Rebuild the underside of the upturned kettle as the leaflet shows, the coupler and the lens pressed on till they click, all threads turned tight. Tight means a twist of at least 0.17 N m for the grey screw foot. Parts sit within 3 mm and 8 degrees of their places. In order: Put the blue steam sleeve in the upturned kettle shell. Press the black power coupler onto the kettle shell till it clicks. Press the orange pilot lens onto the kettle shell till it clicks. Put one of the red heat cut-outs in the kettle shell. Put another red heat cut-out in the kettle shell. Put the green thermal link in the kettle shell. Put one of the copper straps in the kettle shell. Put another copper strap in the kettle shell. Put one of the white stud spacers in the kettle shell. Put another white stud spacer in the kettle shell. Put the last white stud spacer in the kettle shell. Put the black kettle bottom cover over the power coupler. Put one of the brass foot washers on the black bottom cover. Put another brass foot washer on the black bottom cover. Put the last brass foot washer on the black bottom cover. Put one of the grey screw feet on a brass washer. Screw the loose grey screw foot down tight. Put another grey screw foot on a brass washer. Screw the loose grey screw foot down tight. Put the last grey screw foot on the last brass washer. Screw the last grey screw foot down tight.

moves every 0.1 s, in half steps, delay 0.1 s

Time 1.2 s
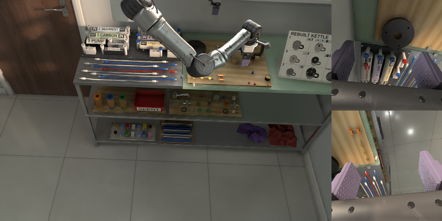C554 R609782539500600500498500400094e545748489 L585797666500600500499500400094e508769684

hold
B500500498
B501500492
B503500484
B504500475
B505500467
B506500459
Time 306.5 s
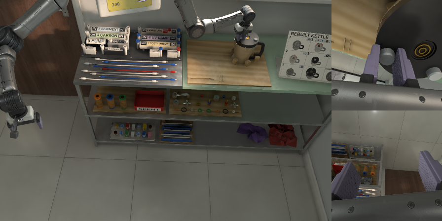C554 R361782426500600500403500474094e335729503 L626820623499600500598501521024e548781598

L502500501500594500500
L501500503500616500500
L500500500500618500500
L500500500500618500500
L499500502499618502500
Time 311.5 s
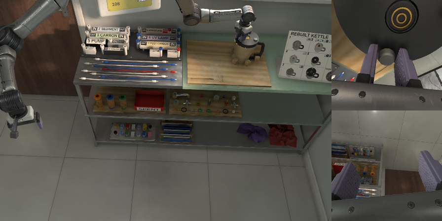C554 R361782426500600500403500474094e335729503 L626820623499600500564500423030e545776619

hold
hold
L502500501500500500500
hold
hold
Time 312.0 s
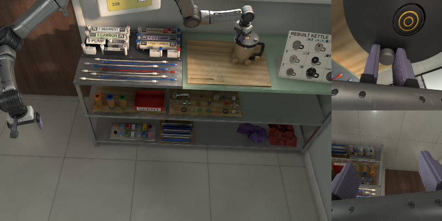C554 R361782426500600500403500474094e335729503 L626820623500600500569500428023e545776618

L500500500
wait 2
L502500501500546500500
L502502501500590500500
L502502501500612500500
L500502500500612500500
L500504500500614500500
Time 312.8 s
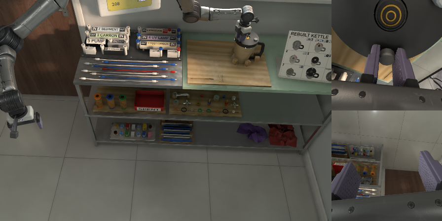C554 R361782426500600500403500474094e335729503 L626820623500600500516500401023e545771629

L500504500500614500500
L500504500500614500500e513464549
L500504500500614500500
L500504500500614500500
L500504500500614500500
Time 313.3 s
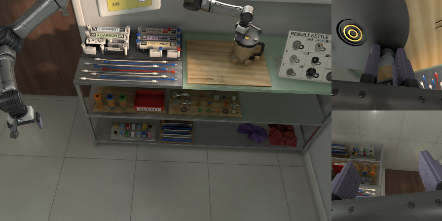C554 R361782426500600500403500474094e335729503 L626820623500600500432500427023e547763640

L500504500500614500500
L500504500500614500500e523458531
L500504500500614500500
L500504500500610500500
L502504501500590500500
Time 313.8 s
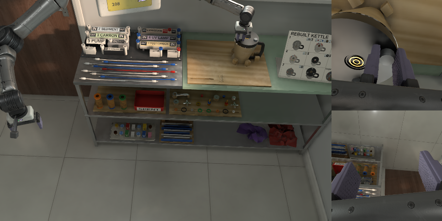C554 R361782426500600500403500474094e335729503 L626820623500600500404500529023e554749651

L500504500500568500500
L500504500500554500500
L500504500500552500500e509488504
L502504501500552500500
L502504501500552500500
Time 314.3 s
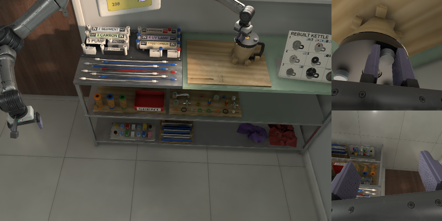C554 R361782426500600500403500474094e335729503 L626820623499600500431500573023e556745654

L500504500500552500500
L500504500500550500500
L500504500500534500500
hold
hold
